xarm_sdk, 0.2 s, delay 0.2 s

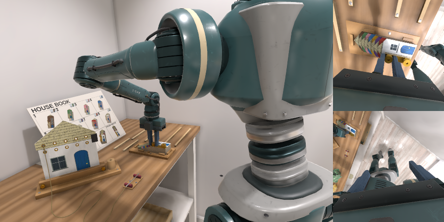R 251 -131 477, 0 0 -100, 0 -100 0, 110. L 457 186 59, 0 1 -100, -73 -69 -1, 21. Base. Camera -331 387 438, 91 -31 -27, -34 -94 -5
right.set_servo_cartesian([251.1, -130.6, 477.4, -179.9, 0.0, 0.0])
right.set_gripper_position(850)
left.set_servo_cartesian([456.8, 185.8, 58.6, -179.5, 0.4, -46.6])
left.set_gripper_position(161)
base.move(0.0, 0.0, 0.0)

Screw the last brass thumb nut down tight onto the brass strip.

right.set_servo_cartesian([250.9, -130.7, 477.4, -179.9, 0.0, 0.0])
left.set_servo_cartesian([456.7, 185.8, 57.6, -179.5, 0.4, -46.6])
left.set_gripper_position(277)
base.move(-0.1, 0.0, 0.0)
